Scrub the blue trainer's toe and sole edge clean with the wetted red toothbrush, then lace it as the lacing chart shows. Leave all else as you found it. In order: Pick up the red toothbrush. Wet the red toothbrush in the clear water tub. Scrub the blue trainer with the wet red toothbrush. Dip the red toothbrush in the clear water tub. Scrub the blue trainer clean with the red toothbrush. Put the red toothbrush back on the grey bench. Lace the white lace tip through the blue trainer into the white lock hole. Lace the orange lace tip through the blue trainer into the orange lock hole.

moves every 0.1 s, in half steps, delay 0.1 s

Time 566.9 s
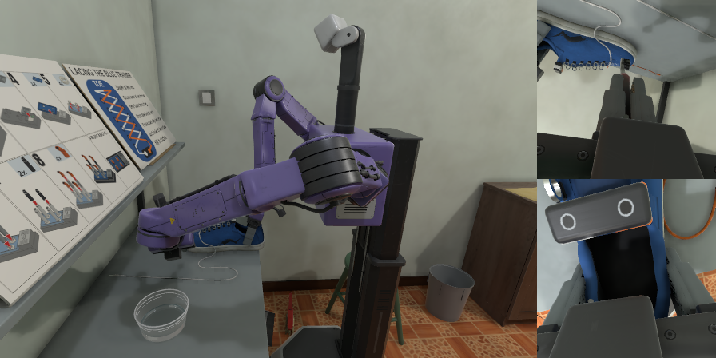C518 R482640482472596500502500600073e498511517 L443607412491568573401504485009e521535352

L515470432454566563500
L515468438450568558500
L515466445446570551500e542488490
L514466451442572546500
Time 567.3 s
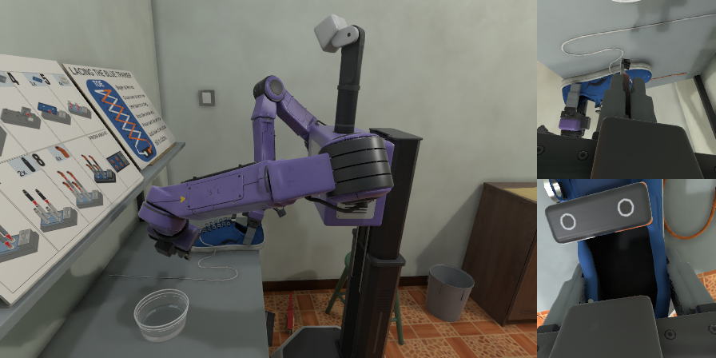C518 R482640482472596500502500600073e498511517 L446602401487581557409467526009e531533348

L516468457440572543500
L516470461436572538500
L519472469435574532500e523482501
L520476473433574526500e516492498
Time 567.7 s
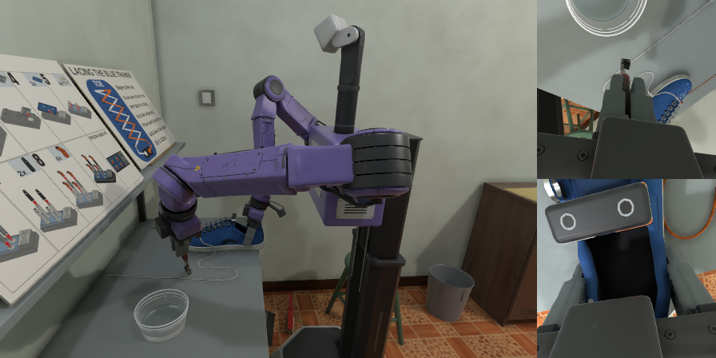C518 R482640482472596500502500600073e498511517 L450597393483593533440463571009e537531347

L524480478432574522500e510516490
L523484481434568518500e507534485
L516490488452548512500e503530488
Le500518493
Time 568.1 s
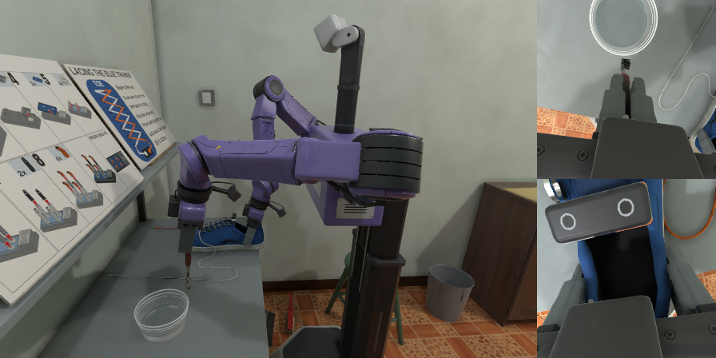C518 R482640482472596500502500600073e498511517 L454593389477597504481491598009e539532346

hold
L497500500497502500500
hold
hold
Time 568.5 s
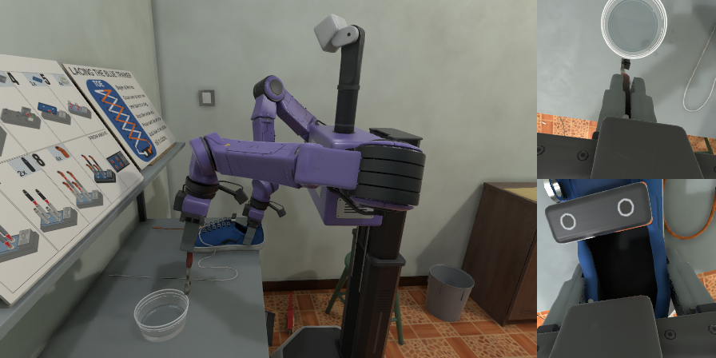C518 R482640482472596500502500600073e498511517 L455592388474597496492502600009e539534345

R497504502 L463522497
R497500502 L431544493
R497500502500496500500 L413562491
R496500501500492500500 L418566492e434494528
